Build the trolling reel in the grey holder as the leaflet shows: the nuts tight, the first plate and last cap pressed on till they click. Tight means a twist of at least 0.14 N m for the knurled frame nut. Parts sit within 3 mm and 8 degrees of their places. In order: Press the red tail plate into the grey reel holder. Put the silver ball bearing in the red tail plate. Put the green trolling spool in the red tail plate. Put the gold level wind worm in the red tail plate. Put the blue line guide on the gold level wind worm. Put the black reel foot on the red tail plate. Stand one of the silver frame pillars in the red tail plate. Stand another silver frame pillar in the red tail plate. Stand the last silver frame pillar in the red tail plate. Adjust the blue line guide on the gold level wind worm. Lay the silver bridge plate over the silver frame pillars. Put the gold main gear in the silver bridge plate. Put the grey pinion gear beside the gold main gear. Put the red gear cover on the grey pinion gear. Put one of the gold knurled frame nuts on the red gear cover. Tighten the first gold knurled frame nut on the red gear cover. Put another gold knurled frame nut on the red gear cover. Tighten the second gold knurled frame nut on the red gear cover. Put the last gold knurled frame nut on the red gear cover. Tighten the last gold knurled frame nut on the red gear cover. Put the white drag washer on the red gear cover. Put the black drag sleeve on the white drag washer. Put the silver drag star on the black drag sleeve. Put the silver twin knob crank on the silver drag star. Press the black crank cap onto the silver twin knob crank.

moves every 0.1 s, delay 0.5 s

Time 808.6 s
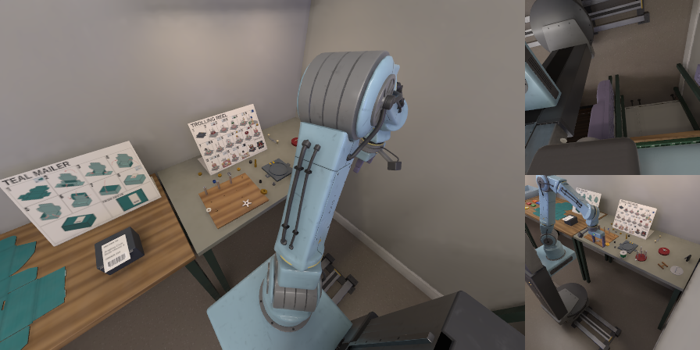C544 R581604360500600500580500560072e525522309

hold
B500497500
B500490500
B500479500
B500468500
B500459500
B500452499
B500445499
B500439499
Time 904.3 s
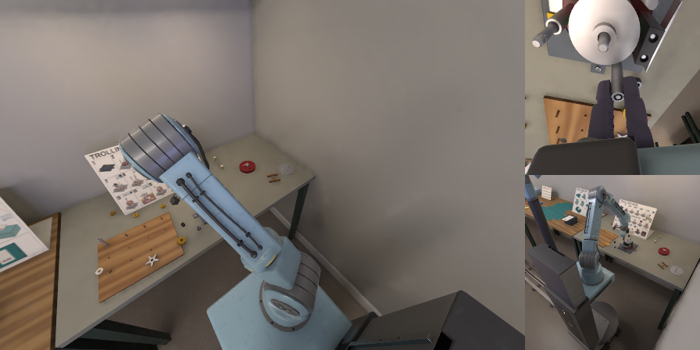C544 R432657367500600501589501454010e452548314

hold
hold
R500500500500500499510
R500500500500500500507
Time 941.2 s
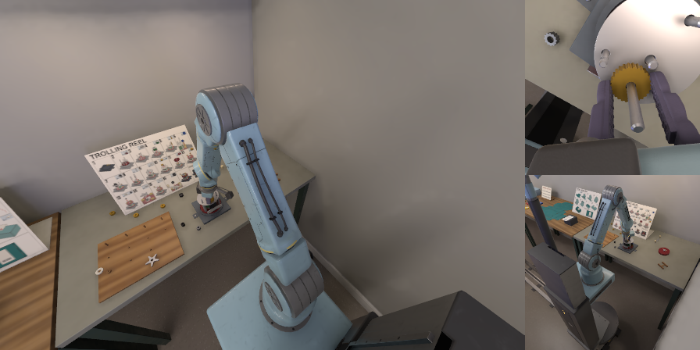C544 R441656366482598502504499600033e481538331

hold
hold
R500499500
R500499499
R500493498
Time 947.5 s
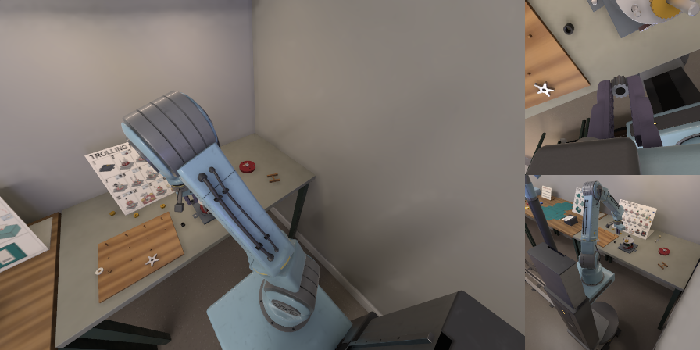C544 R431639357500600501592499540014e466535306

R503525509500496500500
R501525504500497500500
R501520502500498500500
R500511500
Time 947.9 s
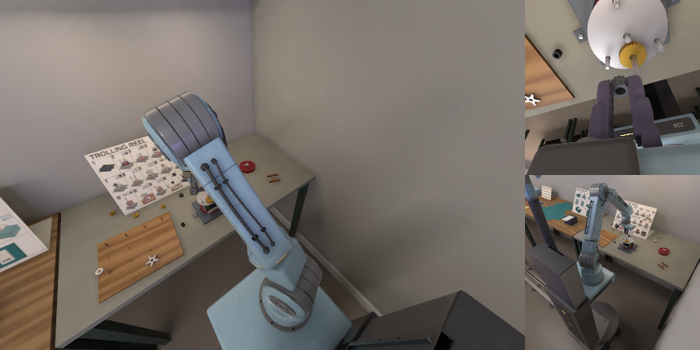C544 R435640372501600500587499549014e466538316

hold
hold
hold
R500503501
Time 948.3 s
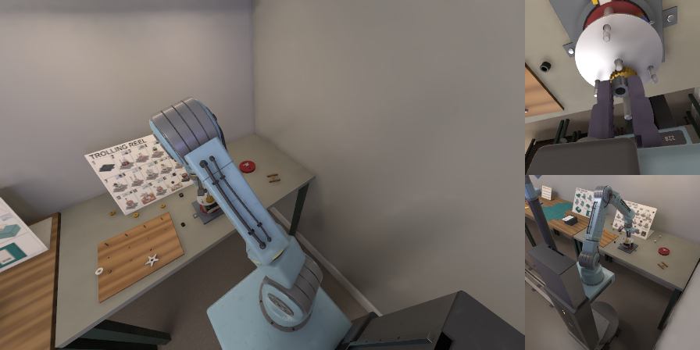C544 R436649375501600500585499553014e463543322

R500507500
R500509500
R500508500
R500507500
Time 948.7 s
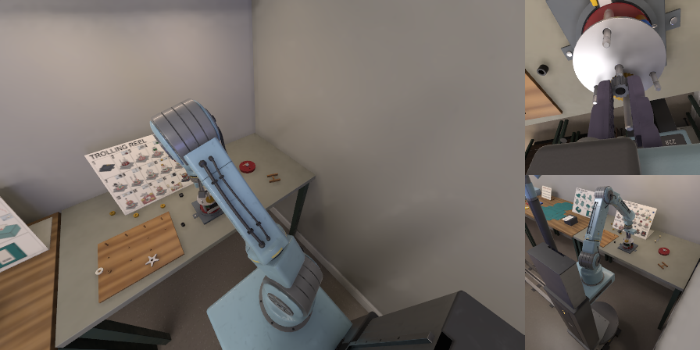C544 R436650375501600500585499553014e463543322

R500507500
R500505500
R501503500
hold
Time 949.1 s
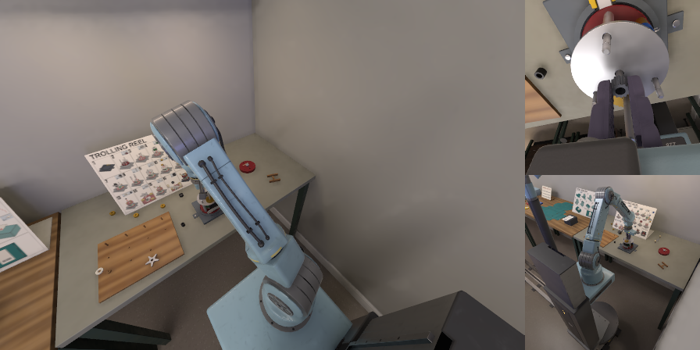C544 R436653375501600500584499554014e462545323

hold
hold
R499500500500500500510
R499500500500500500507
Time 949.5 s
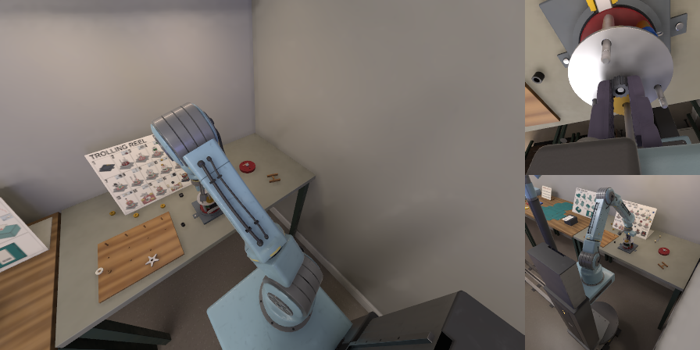C544 R436655375501600500585499553014e461546324

R500500500
hold
R500500500
R499499499
R498493499
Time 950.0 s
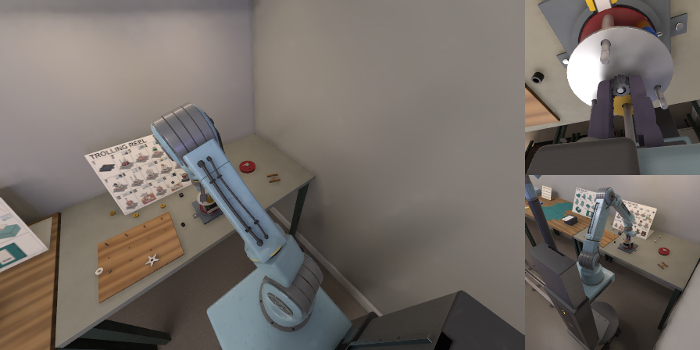C544 R436656375501600500585499553021e461546324

R499483500
R503477504
R507476512
R513479525
R520484538500501500500
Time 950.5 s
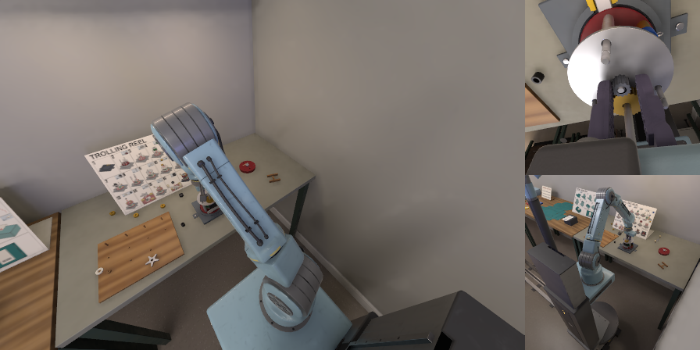C544 R435655374501600500585499553021e461546324

R525490546500501501508
R527496549500501501500
R527501549500502500500
R526504549
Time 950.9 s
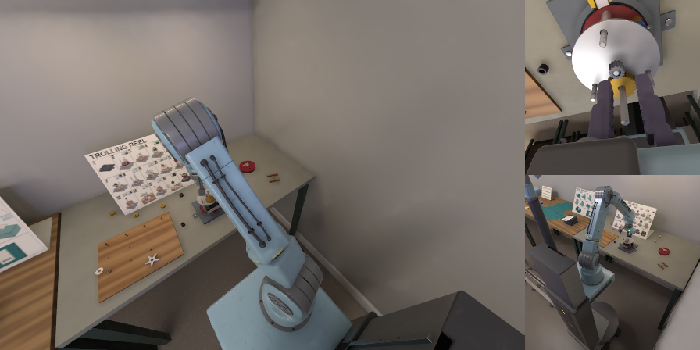C544 R437646378501600500585499553021e466542323

R526507549501502500500
R527509549501502500500
R527513549500502500500e508529534
R525516547
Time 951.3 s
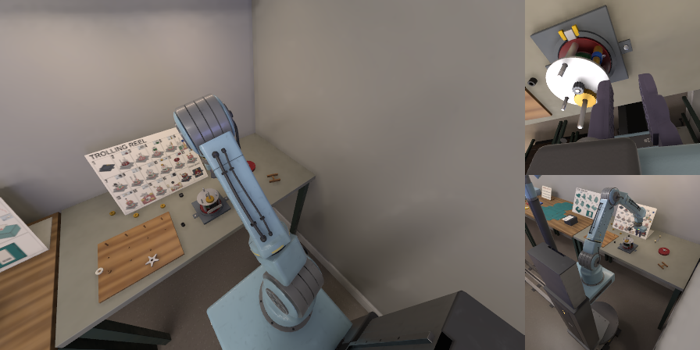C544 R448642398500600500585500552029e471547336

R524520545501501500500
R524525544501502500500
R520529538
R516533530
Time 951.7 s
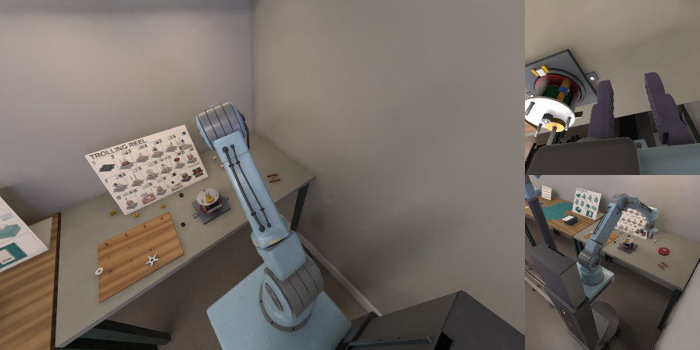C544 R460645419501600500587499550029e476558350

R511531520500501500500
R505524510
R501515503
hold
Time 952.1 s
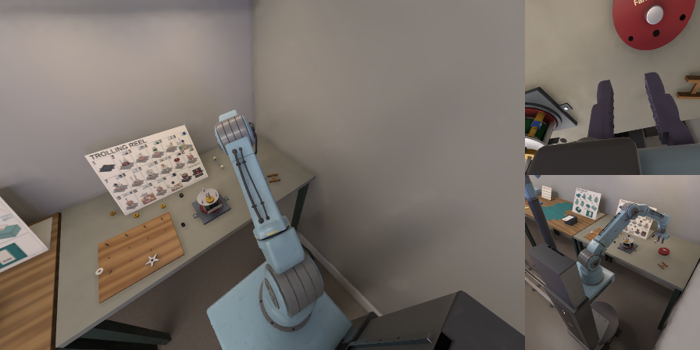C544 R471655438501600500588499548029e481575365

hold
hold
hold
hold
